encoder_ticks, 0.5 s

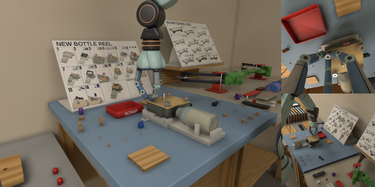R joints -28 31 107 -2 39 167, 423 233 78, 0 1 -100, -73 -68 0, 15, tips 0 -16 148, 13 8 147, -13 7 147. Torso joints 319. Base. Camera -22 610 243, 77 -58 -26, -60 -80 -1
1724,2397,3264,2020,2488,3953,15,0,-16,148,13,8,147,-13,7,147,319,0,0,2048

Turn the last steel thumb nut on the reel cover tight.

1721,2398,3262,2009,2491,3305,20,0,-18,147,15,9,147,-16,8,147,319,0,0,2048
